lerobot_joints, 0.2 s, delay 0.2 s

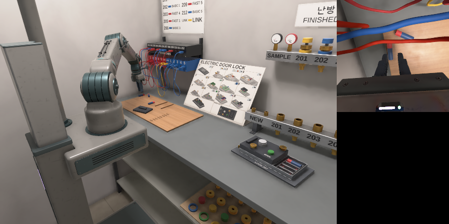R joints -52 66 -9 53 3 58 51, 544 512 62, 12 -1 -99, -7 -100 1, 22. Torso joints 544. Base. Camera -220 -750 511, 57 72 -40, 77 -64 -5
{"j1.pos": -52.2, "j2.pos": 65.9, "j3.pos": -9.1, "j4.pos": 52.6, "j5.pos": 3.1, "j6.pos": 57.8, "j7.pos": 51.0, "grip.pos": 20, "t1.pos": 544.0, "forward.pos": 0.0, "left.pos": 0.0, "turn_left.pos": 0.0}

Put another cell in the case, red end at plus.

{"j1.pos": -52.3, "j2.pos": 68.3, "j3.pos": -9.1, "j4.pos": 49.1, "j5.pos": 3.4, "j6.pos": 58.6, "j7.pos": 52.1, "grip.pos": 20, "t1.pos": 544.1, "forward.pos": -0.1, "left.pos": 0.0, "turn_left.pos": 0.0}
